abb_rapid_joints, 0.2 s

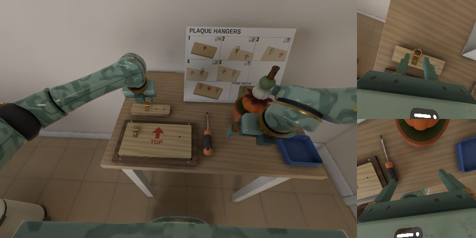R joints 103 55 -109 141 -144 95 66, 374 -209 118, 29 -3 -96, -9 -100 0, 110. L joints 69 30 -70 94 81 -105 -84, 566 150 68, 36 4 -93, 8 -100 -1, 36. Torso joints 338. Base. Head 1 54. Camera 140 2 515, 59 1 -80, 2 -100 0
T_ROB_R: MoveAbsJ [102.8,55.0,-108.8,140.5,-144.4,95.2,65.8], vmax, fine, tool0;
T_ROB_R: g_MoveTo 110.0;
T_ROB_L: MoveAbsJ [68.9,30.0,-70.0,93.9,80.6,-105.1,-84.5], vmax, fine, tool0;
T_ROB_L: g_MoveTo 36.0;
Set_torso [338.0];
Set_base [0.0,0.0,0.0];
Set_head [1.4,53.6];

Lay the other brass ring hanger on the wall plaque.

T_ROB_L: MoveAbsJ [67.5,29.6,-69.7,91.5,78.3,-100.9,-91.8], vmax, fine, tool0;
Set_base [0.1,0.0,0.0];
